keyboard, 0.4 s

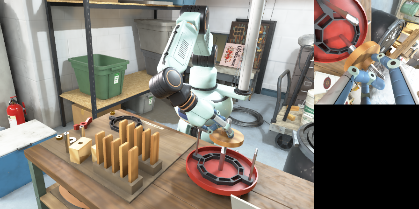R 225 360 639, 77 64 7, 63 -77 6, 36, tips 0 28 102, 22 8 149, -24 8 149. Base. Camera 549, 2 39 92, 100 -4 0

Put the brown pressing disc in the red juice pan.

> f65 x15
